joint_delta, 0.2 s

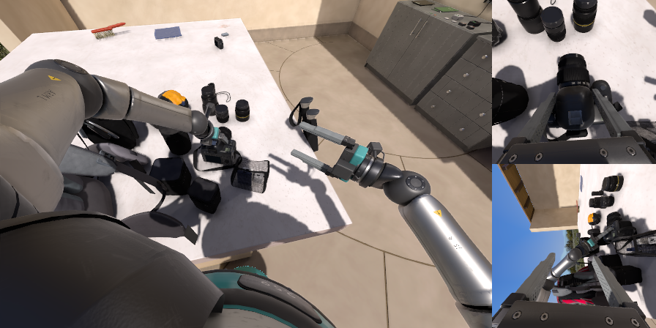R joints 15 39 -33 105 -63 39 23, 406 6 319, 30 95 -8, -17 -3 -98, 74. L joints 74 50 -120 79 44 -30 -101, 503 319 98, 49 7 -87, 18 -98 2, 72. Torso joints 533. Camera 77 26 651, 53 20 -82, 36 -93 0

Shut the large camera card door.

R501499500499500500500500 L494496504496486495509508
